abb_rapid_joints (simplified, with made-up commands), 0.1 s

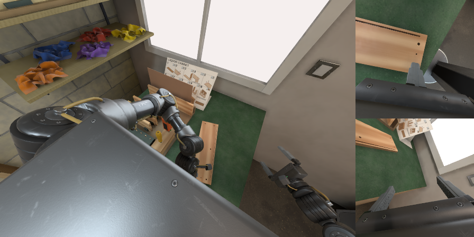R joints 19 59 -60 114 7 -12 -21, 509 -243 185, 74 57 -35, 47 -6 88, 110. L joints 58 12 -114 119 -56 -52 110, 261 22 51, 10 -30 -95, -96 -30 -1, 0. Torso joints 881. Base. Head 34 55. Camera 110 39 766, 47 32 -82, 56 -83 0
T_ROB_R: MoveAbsJ [18.6,59.4,-59.9,113.8,6.9,-12.0,-20.6], v10, fine, tool0;
T_ROB_R: g_MoveTo 110.0;
T_ROB_L: MoveAbsJ [57.6,11.5,-114.1,118.9,-56.4,-51.6,110.4], v10, fine, tool0;
T_ROB_L: g_MoveTo 0.0;
Set_torso [881.0];
Set_base [0.0,0.0,0.0];
Set_head [33.9,55.4];

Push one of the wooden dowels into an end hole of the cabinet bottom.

T_ROB_R: MoveAbsJ [18.8,59.3,-59.9,113.6,6.8,-11.9,-20.4], v10, fine, tool0;
T_ROB_L: MoveAbsJ [55.8,12.7,-114.2,116.3,-52.7,-51.4,104.9], v150, fine, tool0;
Set_base [0.1,0.0,0.0];
